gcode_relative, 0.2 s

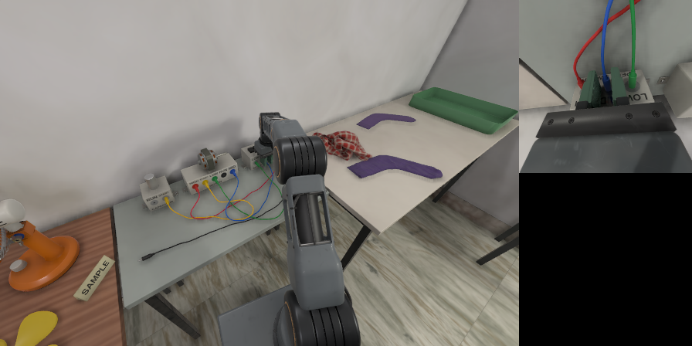R 626 -127 48, 8 1 -100, -19 98 0, 20. Base. Camera 18 137 589, 68 -26 -68, -36 -93 0

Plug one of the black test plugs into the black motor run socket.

G91 G1 X-1.1 Y-0.1 Z3.5 A0.0 B0.0 C0.0 S24.8
